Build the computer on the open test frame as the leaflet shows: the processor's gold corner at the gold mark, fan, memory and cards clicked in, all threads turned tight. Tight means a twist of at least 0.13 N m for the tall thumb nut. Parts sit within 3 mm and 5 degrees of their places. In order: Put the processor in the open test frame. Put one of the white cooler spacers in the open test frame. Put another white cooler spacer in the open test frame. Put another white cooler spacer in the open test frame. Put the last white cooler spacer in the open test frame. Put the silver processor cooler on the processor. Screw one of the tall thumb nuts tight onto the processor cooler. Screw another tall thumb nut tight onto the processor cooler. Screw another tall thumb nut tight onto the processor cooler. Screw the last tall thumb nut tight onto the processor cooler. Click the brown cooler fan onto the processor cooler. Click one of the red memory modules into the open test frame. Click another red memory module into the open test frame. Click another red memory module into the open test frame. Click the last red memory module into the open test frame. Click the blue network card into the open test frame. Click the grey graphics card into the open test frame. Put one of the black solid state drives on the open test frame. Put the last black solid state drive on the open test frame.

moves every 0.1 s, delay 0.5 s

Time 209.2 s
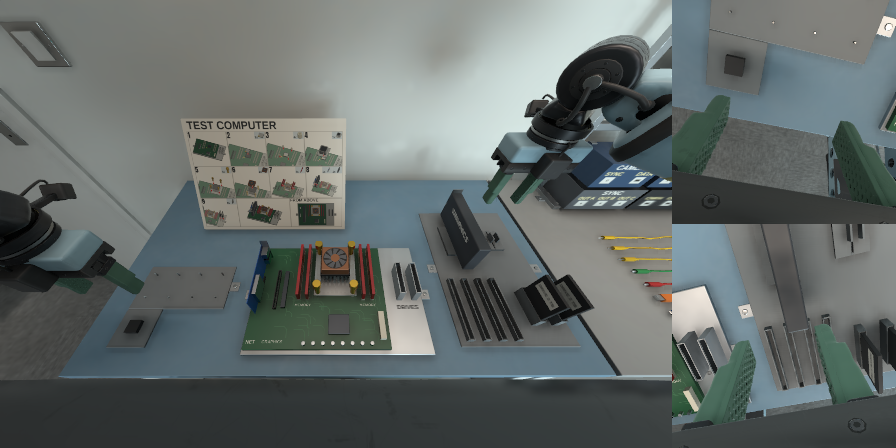C550 R577580334500600500600500500046e623541274 L400592292500600500600500501078e349542234 E500550

R503541519500500500500
R502535512
R501528506
R500523502
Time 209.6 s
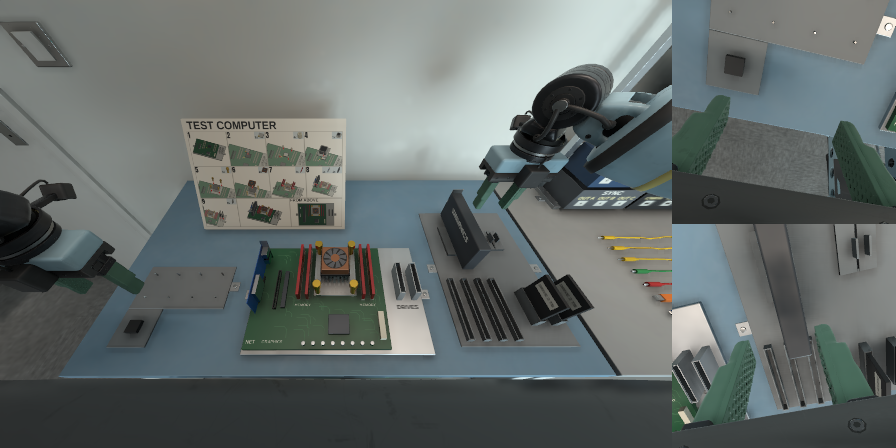C550 R578591339500600500600500500046e622545276 L400592292500600500600500501078e349542234 E500550

R500519501
R500512500
hold
hold
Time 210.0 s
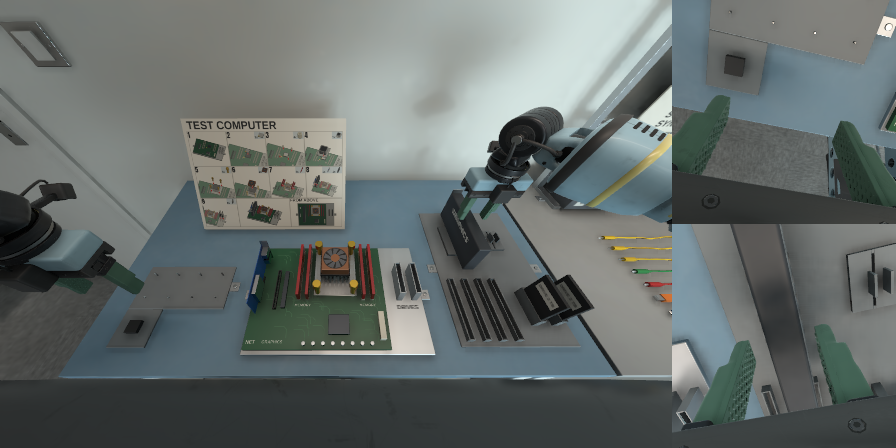C550 R579608346500600500600500500046e618551280 L400592291500600500600500501078e349542234 E500550

hold
R500500500500500500460
R500500500500500500460
R500500500500500500460
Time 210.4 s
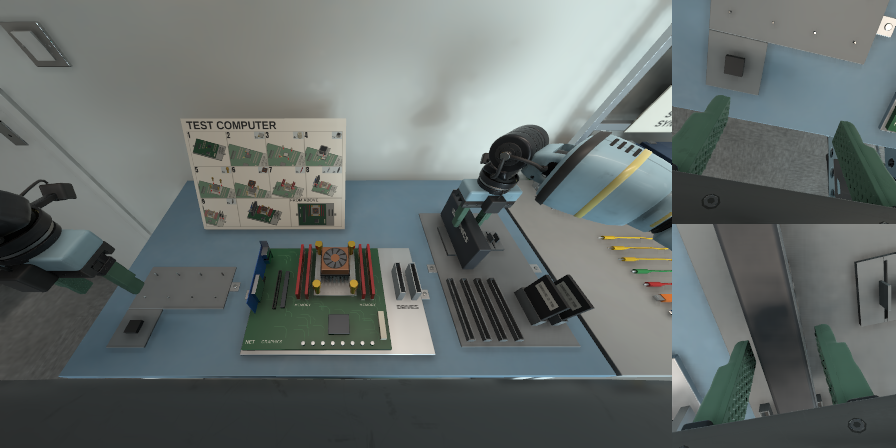C550 R579614346500600500600500500046e617555280 L400592292500600500600500501078e349542234 E500550

R500500500500500500470
hold
hold
hold
hold
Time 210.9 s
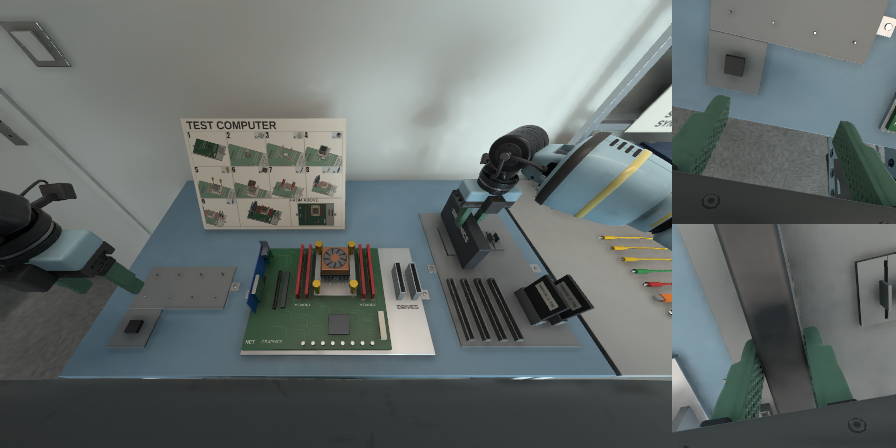C550 R579614346500600500600500500029e617555280 L400592292500600500600500501078e349542234 E500550

R499486499e501490501
R497471498
R486459495
R474456492
R462462489
R454472486
R449482483
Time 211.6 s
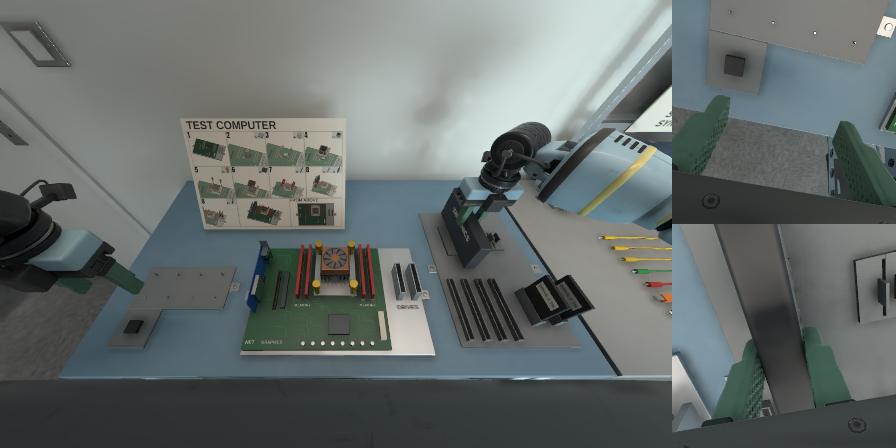C550 R579611346501600500600499500029e617553279 L400591291500600500600500501078e349542234 E500550

R447487483
R447492483
R447494483
R447495483e471496519
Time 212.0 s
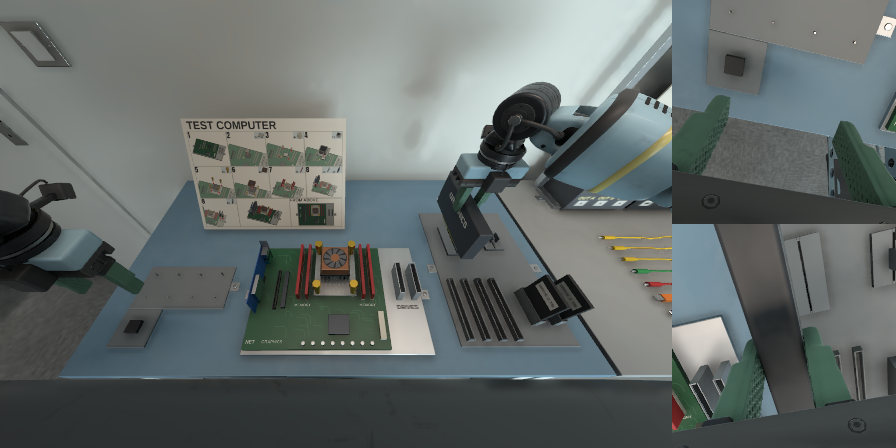C550 R569596343500600500600500500029e616547282 L400591292500600500600500501078e349542234 E500550

R447495483e468495519
R447495483e464496519
R447496482e462497518
R447496483e460496516
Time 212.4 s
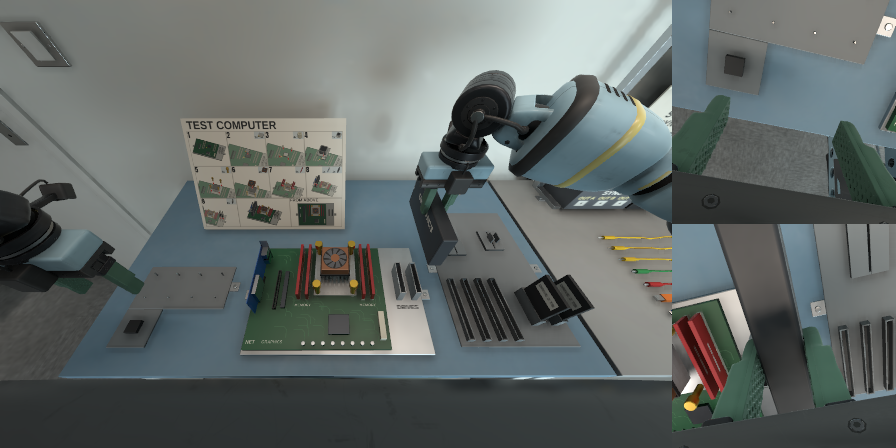C550 R544590335500600500600500500029e607546289 L400592291500600500600500501078e349542234 E500550

R447496483
R447495483
R446496482
R446497483
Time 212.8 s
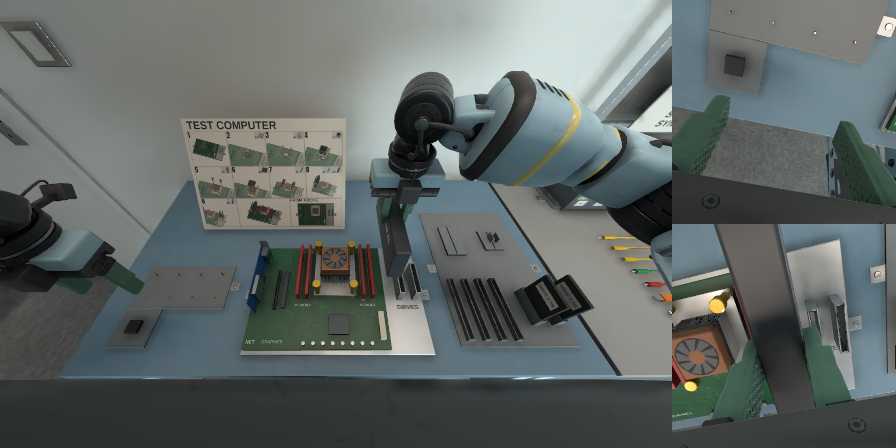C550 R521589327500600500600500500029e593544298 L400592291500600500600500501078e349542234 E500550

R447499483
R448504483
R450511483
R456524485
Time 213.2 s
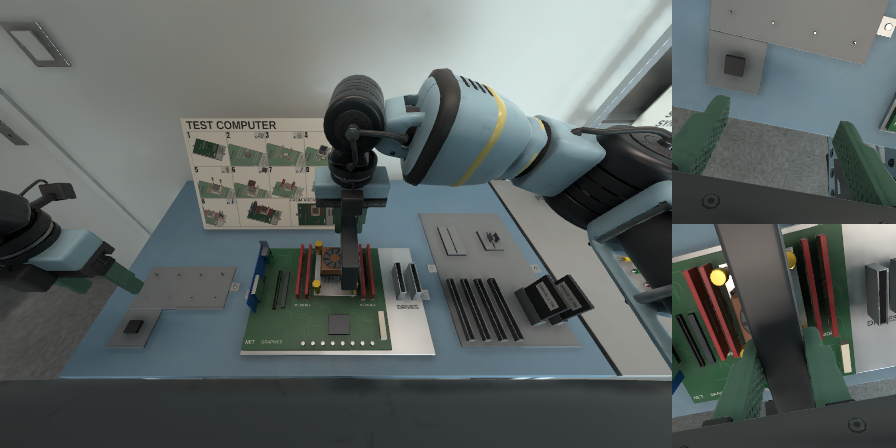C550 R498587320500600500600500500029e575543304 L400591291500600500600500501078e349542234 E500550

R466533489
R480533494
R493527498
R500515500
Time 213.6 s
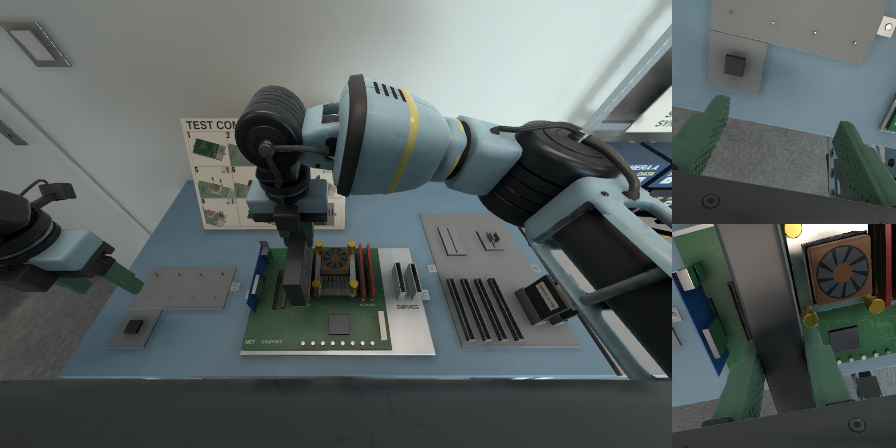C550 R478588313500600500600500500029e553542305 L400591291500600500600500501078e349542234 E500550

R501504500
hold
hold
hold
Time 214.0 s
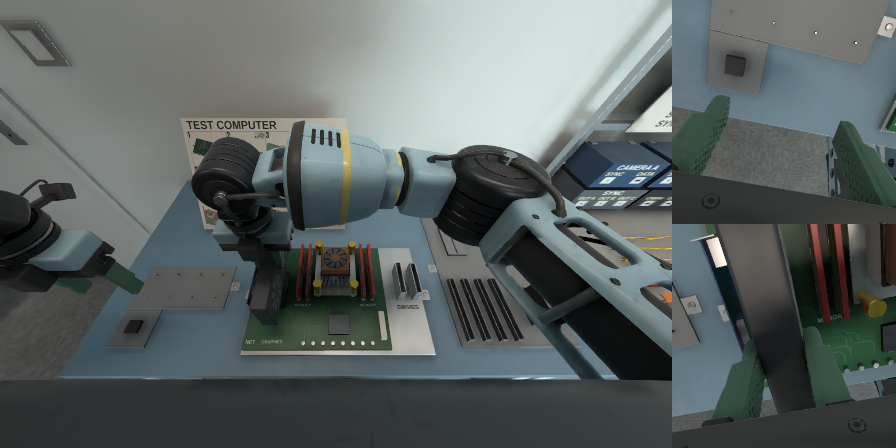C550 R462602308500600500600500500029e539548303 L400592291500600500600500501078e349542234 E500550

R500502500
R500505500
R500505500
R500504500
R500504500
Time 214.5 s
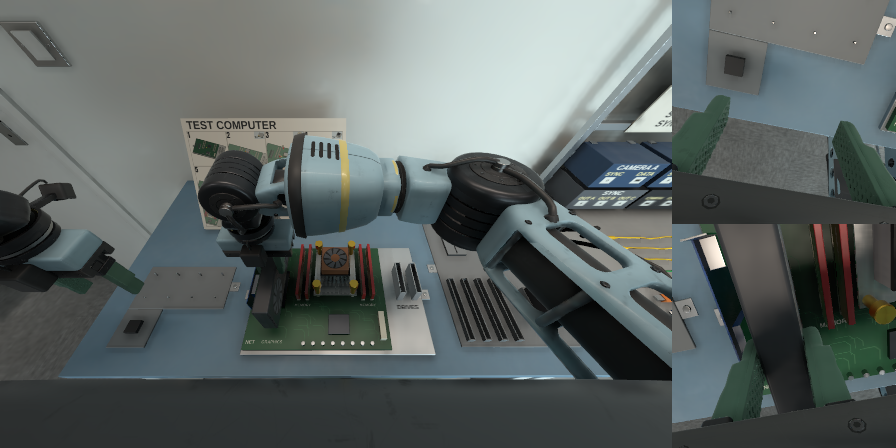C550 R462605308500600500600500500029e539551303 L400591291500600500600500501078e349542234 E500550

R500504500
R500504500
R500504500
R500504500
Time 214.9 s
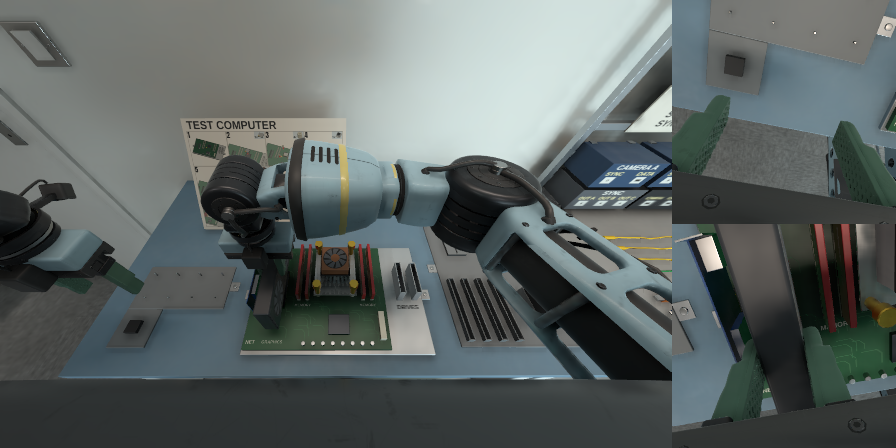C550 R462607308500600500600500500029e539552303 L400592291500600500600500501078e349542234 E500550

R500504499
R500505499
R501507499
hold
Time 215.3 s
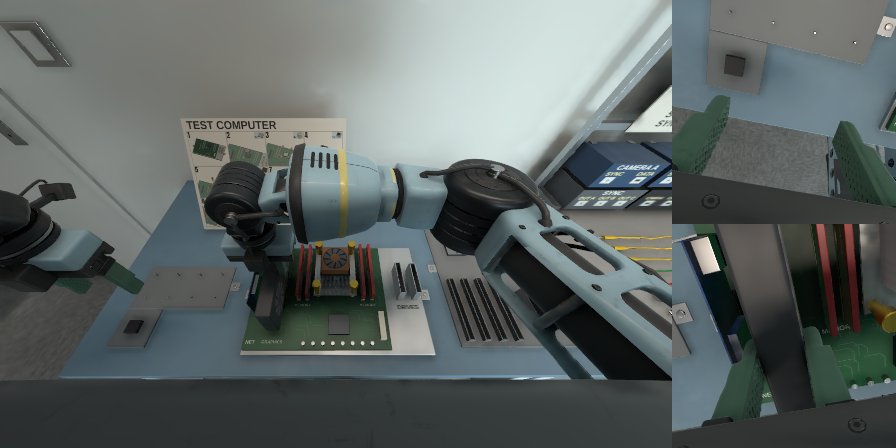C550 R462609308500600500600500500029e539553303 L400591291500600500600500501078e349542234 E500550

R500507499
hold
hold
R500503499
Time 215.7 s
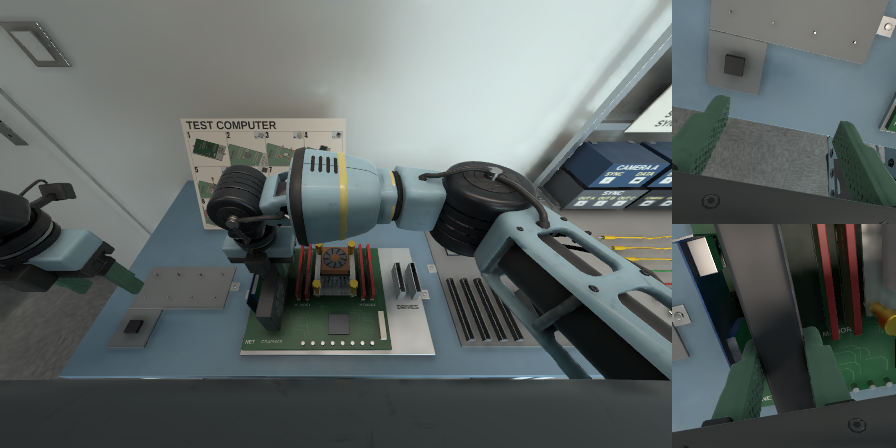C550 R462610309500600501600500500029e539554303 L400591292500600500600500501078e349542234 E500550

R500500499
R500498500
R500496500
hold
hold
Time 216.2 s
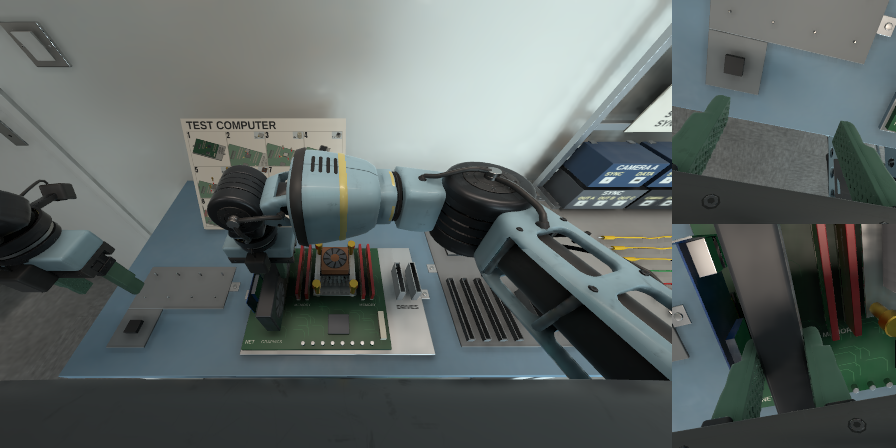C550 R462610309500600500600500500029e539554303 L400592291500600500600500501078e349542234 E500550

R500499500
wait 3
R500500500500500500510
R500500500500500500509
hold
hold
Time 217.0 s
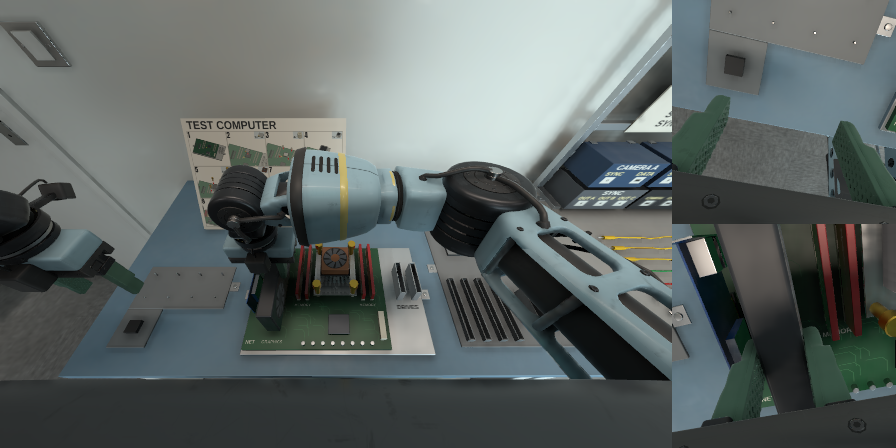C550 R463610309500600500600500500029e539554303 L400591291500600500600500501078e349542234 E500550

R500495500
R500481499
R505469499
R517464498
R532468497
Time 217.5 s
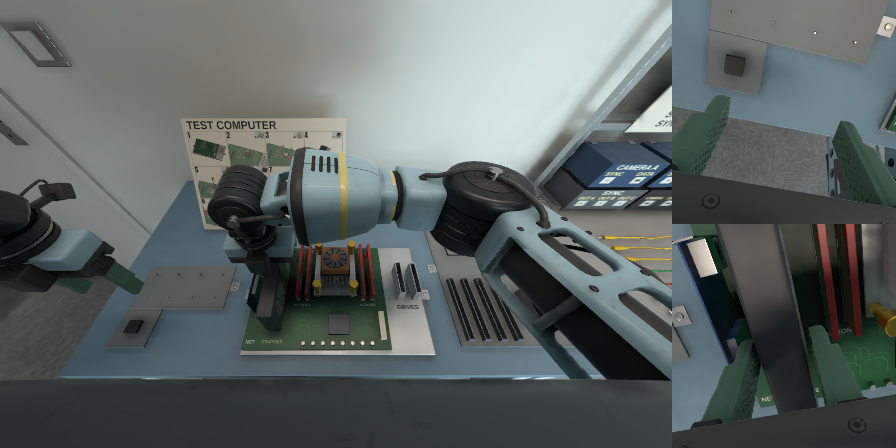C550 R463610309500600500600500500038e539554303 L400592291500600500600500501078e349542234 E500550

R545481497
R551493496
R554500496
R554502496
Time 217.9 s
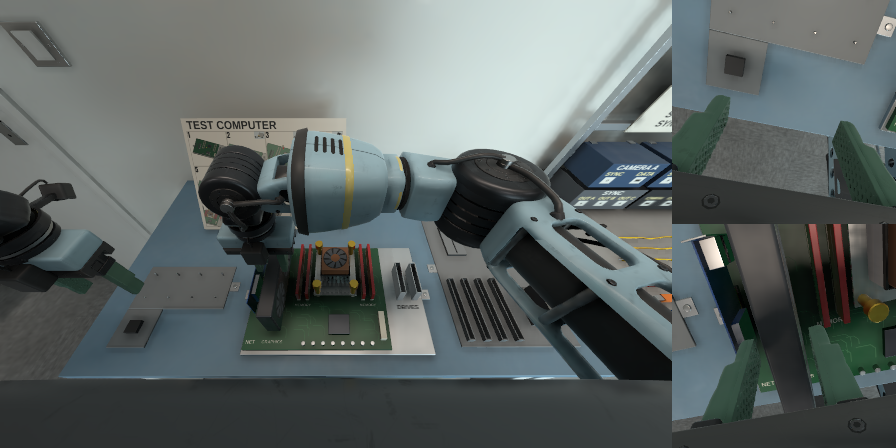C550 R463603308499600500600501500038e540550303 L400592291500600500600500501078e349542234 E500550

R555502495
R554502495
R554503495
R554503495
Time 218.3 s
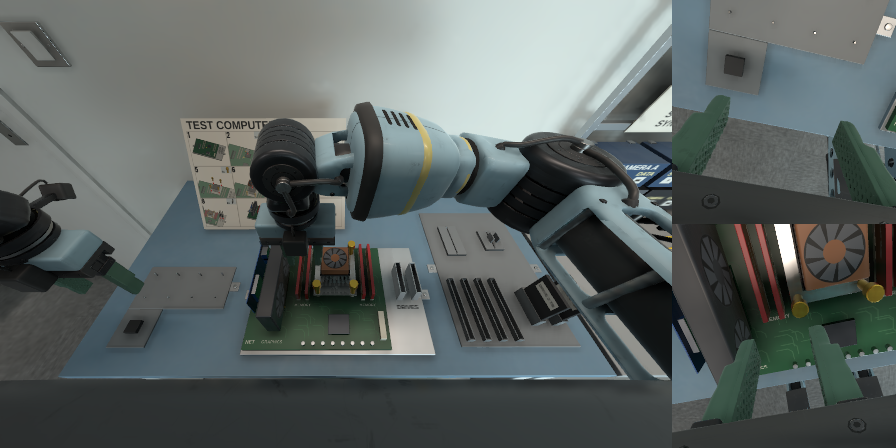C550 R483594307499600501600501500038e557546305 L400592291500600500600500501078e349542234 E500550

R554503496
R554502496
R554502495
R554502495e548497463
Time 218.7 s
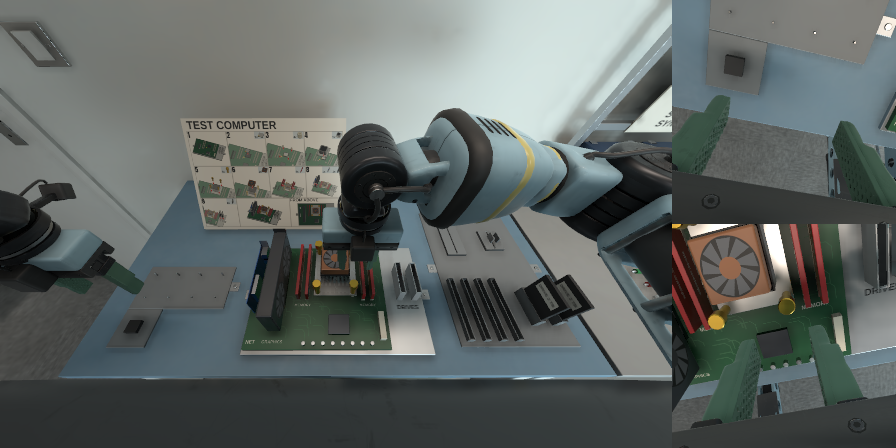C550 R507594305499600501600501500038e580547302 L400591291500600500600500501078e349542234 E500550

R554502495e543496460
R554502495e539497457
R554502496e537498453
R554502496e533497451
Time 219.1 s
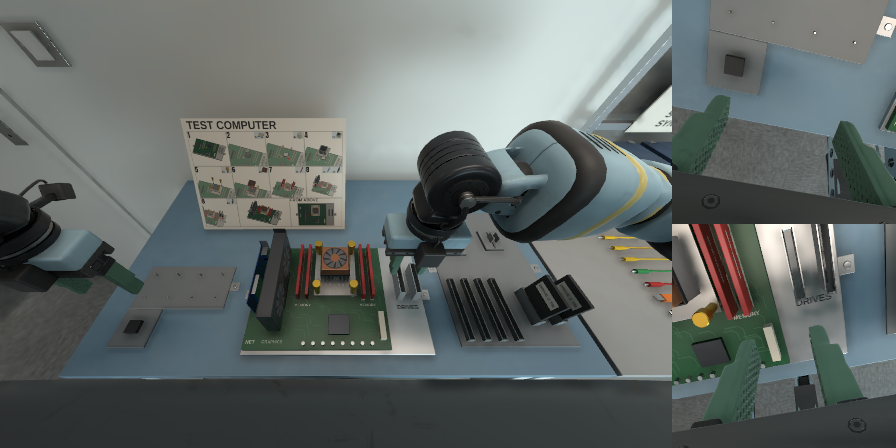C550 R530595303499600501600501500038e603548292 L400591291500600500600500501078e349542234 E500550

R554502496
R553502495
R553501495
R553502495
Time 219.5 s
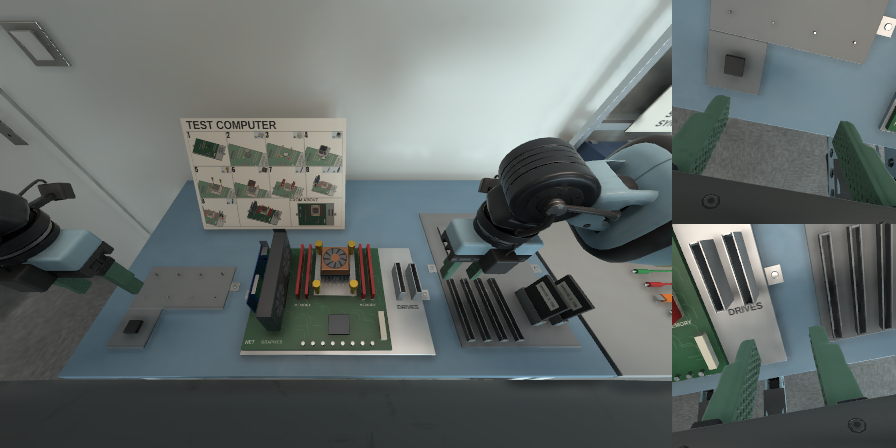C550 R553596300499600500600501500038e623547274 L400591291500600500600500501078e349542234 E500550

R553502496
R549502496
R538502496
R525501498
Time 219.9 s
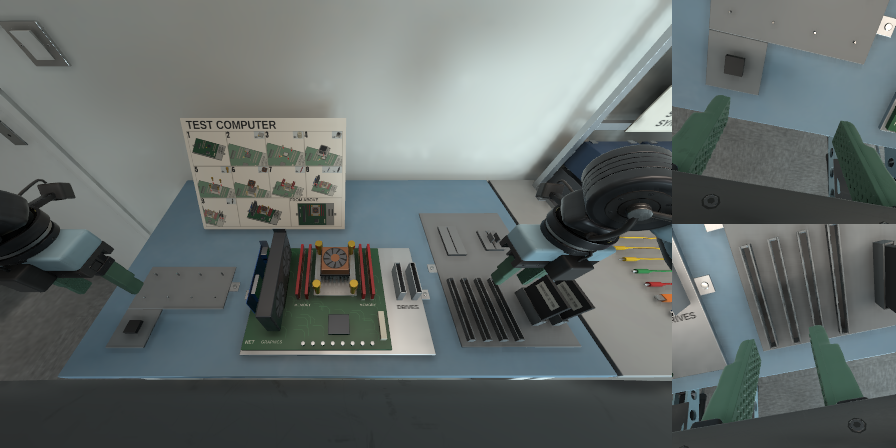C550 R577597299499600500600501500038e635546253 L400591291500600500600500501078e349542234 E500550

R511500500
hold
R500500500
R500500500
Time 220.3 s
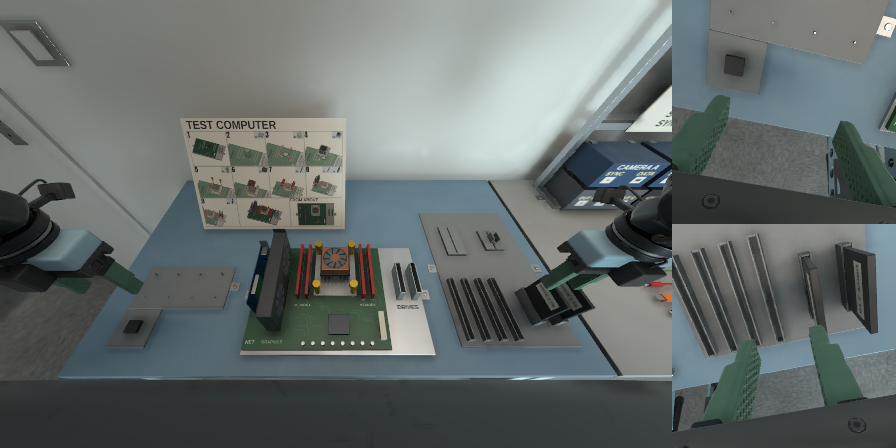C550 R598598297500600500600500500038e640544234 L400591291500600500600500501078e349542234 E500550

R500500500500501500500
hold
hold
R502510503500500500484
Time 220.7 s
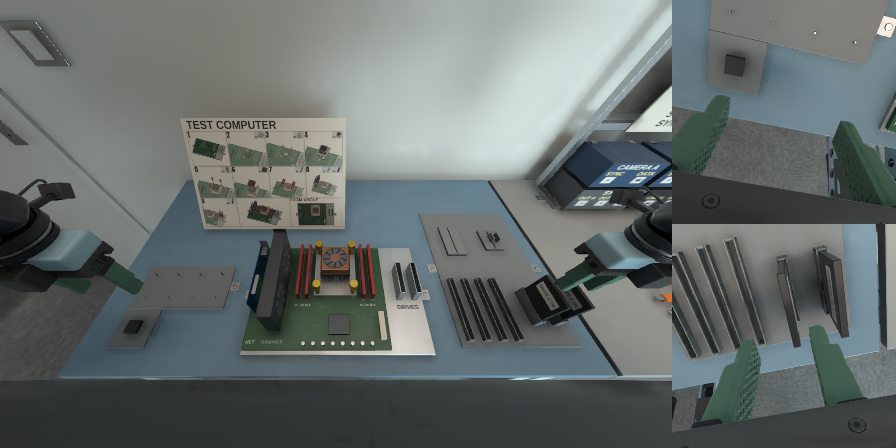C550 R603598296500600500600500500038e641544230 L400591291500600500600500501078e349542234 E500550

R504519505
R504524505
R503525504
R501523502
R500518501
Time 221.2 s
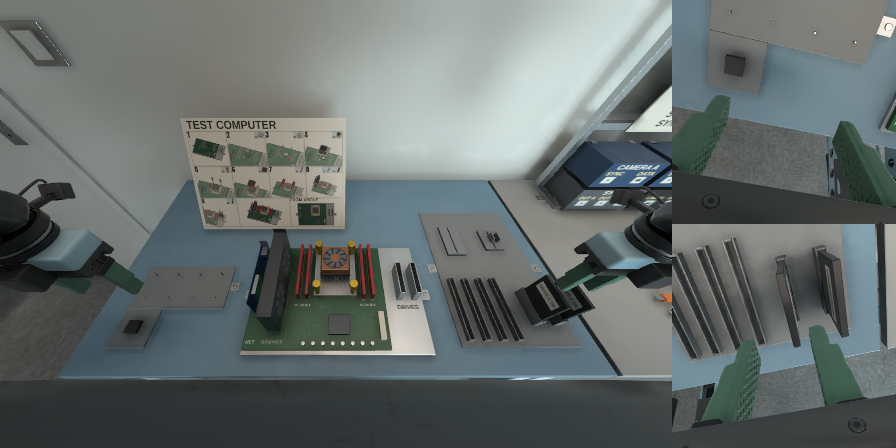C550 R603598296500600500600500499038e641544230 L400591291500600500600500501078e349542234 E500550

R500509500
R500503500
hold
hold
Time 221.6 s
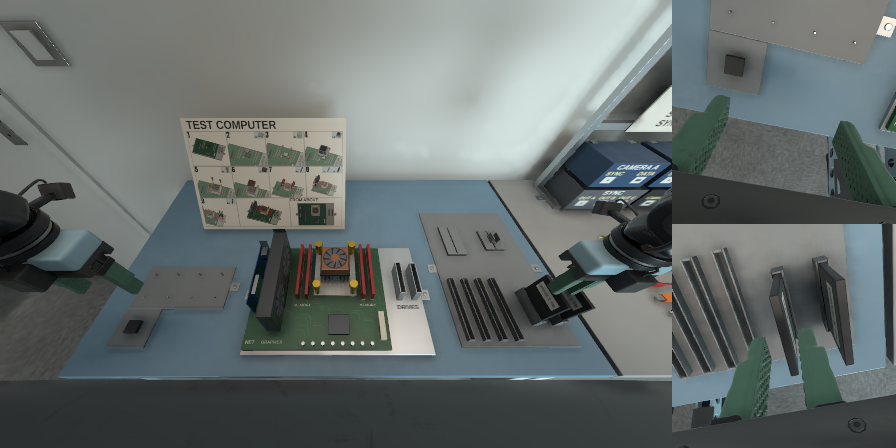C550 R604606298500600500600500499022e641545231 L400591291500600500600500501078e349542234 E500550

R500500500500499500478
hold
hold
hold
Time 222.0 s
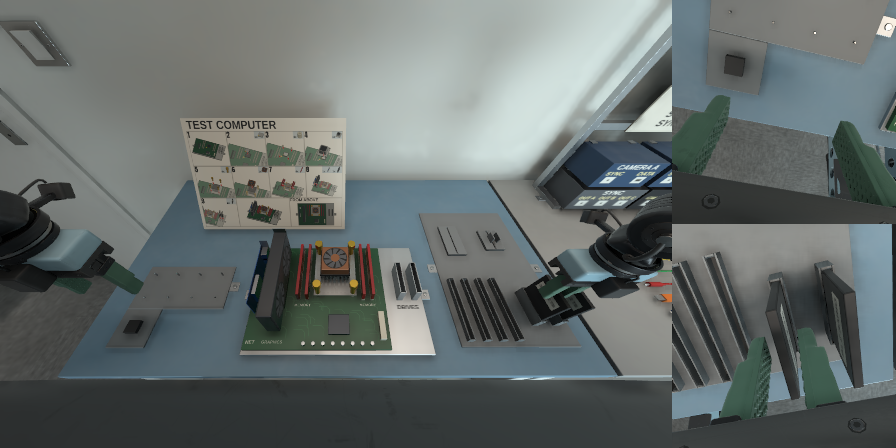C550 R604612298500600500600500499022e641546232 L400591291500600500600500501078e349542234 E500550

hold
hold
R500487500
R499474500
R496465501
